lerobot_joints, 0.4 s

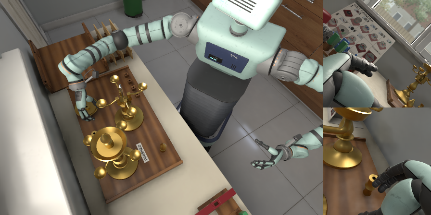R joints 57 66 -14 73 120 -89 23, 632 -354 115, -14 39 -91, 94 34 0, 45, tips 12 11 105, 18 68 105, 4 69 105. L joints -13 86 -13 118 35 52 88, 414 291 90, 17 -98 9, -98 -18 -9, 81, tips 13 10 103, 18 -89 104, 3 -89 105. Torso joints 124. Camera 807 71 829, -43 -24 -87, -53 85 2
{"right_j1.pos": 57.5, "right_j2.pos": 65.8, "right_j3.pos": -14.3, "right_j4.pos": 73.5, "right_j5.pos": 120.2, "right_j6.pos": -89.0, "right_j7.pos": 22.6, "right_grip.pos": 56, "right_thumb_x.pos": 12.3, "right_thumb_y.pos": 10.6, "right_thumb_z.pos": 104.7, "right_index_x.pos": 17.5, "right_index_y.pos": 68.2, "right_index_z.pos": 105.5, "right_middle_x.pos": 3.5, "right_middle_y.pos": 68.7, "right_middle_z.pos": 105.0, "left_j1.pos": -13.4, "left_j2.pos": 86.3, "left_j3.pos": -13.5, "left_j4.pos": 118.4, "left_j5.pos": 35.2, "left_j6.pos": 51.8, "left_j7.pos": 87.8, "left_grip.pos": 100, "left_thumb_x.pos": 12.7, "left_thumb_y.pos": 10.3, "left_thumb_z.pos": 103.3, "left_index_x.pos": 17.8, "left_index_y.pos": -89.0, "left_index_z.pos": 104.3, "left_middle_x.pos": 3.4, "left_middle_y.pos": -89.5, "left_middle_z.pos": 105.3, "t1.pos": 123.6}

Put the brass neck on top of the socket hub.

{"right_j1.pos": 63.9, "right_j2.pos": 61.7, "right_j3.pos": -17.2, "right_j4.pos": 66.3, "right_j5.pos": 118.1, "right_j6.pos": -90.2, "right_j7.pos": 21.4, "right_grip.pos": 56, "right_thumb_x.pos": 12.4, "right_thumb_y.pos": 10.4, "right_thumb_z.pos": 104.7, "right_index_x.pos": 17.5, "right_index_y.pos": 68.4, "right_index_z.pos": 105.5, "right_middle_x.pos": 3.6, "right_middle_y.pos": 68.7, "right_middle_z.pos": 105.0, "left_j1.pos": -13.2, "left_j2.pos": 86.2, "left_j3.pos": -13.7, "left_j4.pos": 118.2, "left_j5.pos": 35.0, "left_j6.pos": 51.7, "left_j7.pos": 87.9, "left_grip.pos": 100, "left_thumb_x.pos": 12.7, "left_thumb_y.pos": 10.2, "left_thumb_z.pos": 103.3, "left_index_x.pos": 17.8, "left_index_y.pos": -89.0, "left_index_z.pos": 104.3, "left_middle_x.pos": 3.4, "left_middle_y.pos": -89.4, "left_middle_z.pos": 105.3, "t1.pos": 123.5}
